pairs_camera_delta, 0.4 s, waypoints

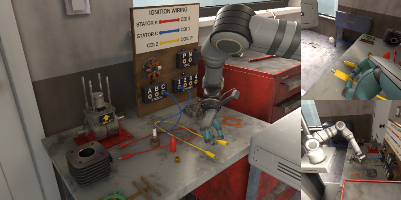R 210 141 749, 38 92 -7, -79 28 -54, 0, tips 15 30 89, 16 44 91, 5 36 58. Base. Camera 440, -5 -92 -39

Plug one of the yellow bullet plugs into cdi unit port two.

position x=-2 y=-33 z=-14 rotation rx=+0.0 ry=+0.0 rz=-0.1 grip=+1 thumb thumb_x=+1 thumb_y=+7 thumb_z=-3 index index_x=+1 index_y=-6 index_z=-3 middle middle_x=+0 middle_y=+0 middle_z=-3
